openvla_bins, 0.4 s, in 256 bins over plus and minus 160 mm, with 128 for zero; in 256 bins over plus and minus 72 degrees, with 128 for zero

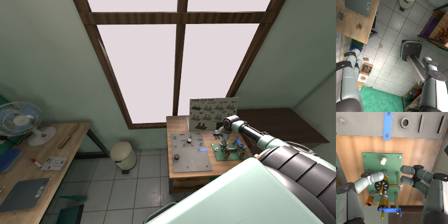R 377 220 835, 0 69 73, -14 -72 68, 31, tips 0 -25 130, 12 23 131, -12 23 131. L -554 218 263, 0 68 73, 90 -32 30, 126, tips 0 75 145, 12 -74 147, -12 -74 147. Base. Head -26 46. Camera 862, 0 -70 -72

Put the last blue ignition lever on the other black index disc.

115 137 132 128 81 81 63 128 128 128 128 128 128 128 128 128 128 128 128 128 128 128 255 128 128 128 128 128 128 128 128 128 128 128 128 128 128
